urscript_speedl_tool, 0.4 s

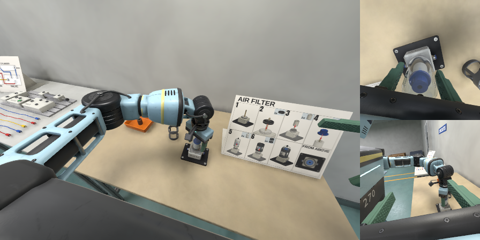R 297 183 127, -94 7 32, 31 -9 94, 110. L 78 462 342, 0 100 0, -68 0 74, 66. Base. Head 15 42. Camera 1409, 0 67 74, 100 0 0

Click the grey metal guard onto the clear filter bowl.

speedl(in_tool([0.000, 0.000, 0.000, 0.00, 0.00, 0.00]), a=5) # right
rq_move(0) # right
speedl(in_tool([-0.003, -0.004, -0.138, 0.00, 0.00, 0.04]), a=5) # left
rq_move(103) # left
set_base([0.000, 0.000, 0.000])
set_head([0.00, 0.00])
